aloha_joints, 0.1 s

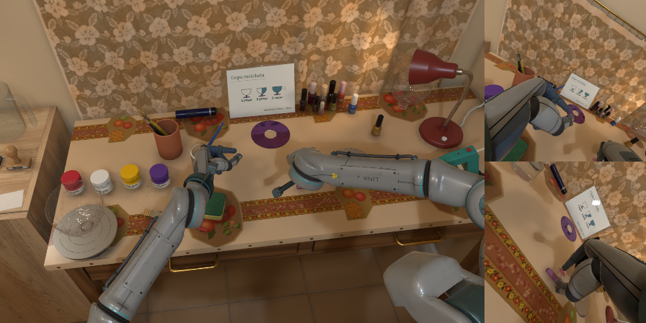R joints 135 4 57 90 73 74 -140, 569 55 809, 9 -32 -94, 97 25 1, 7, tips 15 29 122, 15 66 123, 7 36 86, -9 31 78, -18 32 70. L joints 138 92 59 126 60 42 -85, 561 234 928, 50 -78 -37, -84 -54 0, 0, tips 15 -37 122, 17 -58 121, 6 -36 87, -8 -31 78, -18 -32 70. Torso joints 543. Camera -84 227 1654, 65 -1 -76, -4 -100 -2
[2.406, 1.609, 1.028, 2.199, 1.040, 0.725, -1.492, 0.00, 0.015, -0.037, 0.122, 0.017, -0.058, 0.121, 0.006, -0.036, 0.087, -0.008, -0.031, 0.078, -0.018, -0.032, 0.070, 2.359, 0.065, 0.986, 1.566, 1.279, 1.288, -2.440, 0.08, 0.015, 0.029, 0.122, 0.015, 0.066, 0.123, 0.007, 0.036, 0.086, -0.009, 0.031, 0.078, -0.018, 0.032, 0.070, 0.543]

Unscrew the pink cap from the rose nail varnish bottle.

[2.406, 1.607, 1.027, 2.199, 1.039, 0.725, -1.490, 0.00, 0.015, -0.041, 0.122, 0.017, -0.054, 0.120, 0.006, -0.036, 0.087, -0.009, -0.031, 0.077, -0.018, -0.033, 0.071, 2.341, 0.097, 0.998, 1.554, 1.305, 1.282, -2.455, 0.02, 0.015, 0.033, 0.122, 0.016, 0.062, 0.122, 0.007, 0.035, 0.086, -0.009, 0.031, 0.078, -0.017, 0.033, 0.071, 0.543]
